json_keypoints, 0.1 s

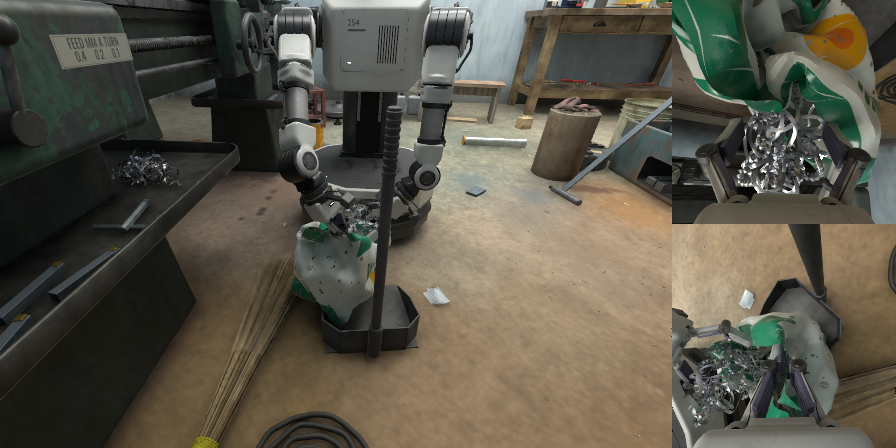R 646 -36 294, -2 50 -86, 79 -52 -33, 1. L 531 -1 256, 13 -68 -72, 96 28 -10, 94. Camera 1303 -1 733, -85 -8 -52, -10 100 0
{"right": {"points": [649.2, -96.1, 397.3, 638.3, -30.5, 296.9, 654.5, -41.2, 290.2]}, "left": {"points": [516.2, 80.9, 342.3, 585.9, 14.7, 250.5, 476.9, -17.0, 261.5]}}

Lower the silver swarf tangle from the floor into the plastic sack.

{"right": {"points": [649.9, -96.3, 397.5, 639.4, -30.7, 297.1, 655.1, -41.2, 290.6]}, "left": {"points": [517.5, 80.8, 324.6, 582.7, 13.2, 233.0, 481.1, -15.5, 243.2]}}
